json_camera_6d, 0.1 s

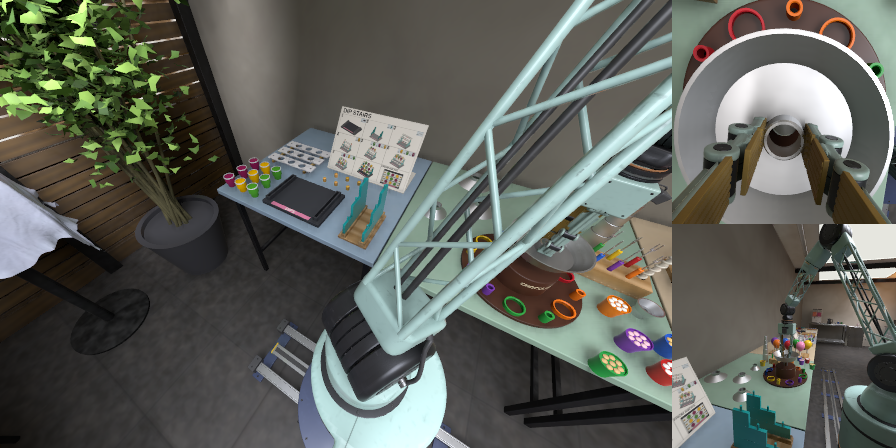R 605 52 647, -1 68 73, -59 59 -55, 40. Base. Camera 1443, 0 -68 -73
{"arm": {"position": [0.605, 0.052, 0.647], "rotation": [0.805, 0.441, -0.396, -0.593, 0.586, -0.552], "gripper": 0.040}, "base": [0.000, 0.000, 0.000]}

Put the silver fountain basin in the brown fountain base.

{"arm": {"position": [0.608, 0.059, 0.651], "rotation": [0.805, 0.432, -0.406, -0.593, 0.587, -0.550], "gripper": 0.032}, "base": [0.000, 0.000, 0.000]}
